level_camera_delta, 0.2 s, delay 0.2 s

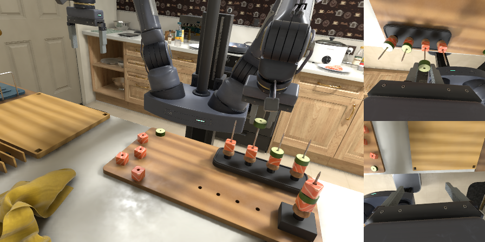R -311 159 800, 0 100 0, -94 0 34, 110. L 229 246 508, 16 91 38, -92 0 40, 31. Base. Camera 421, 4 46 88, 100 -9 0

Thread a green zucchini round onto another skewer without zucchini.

R500500500 L500539500499500500498
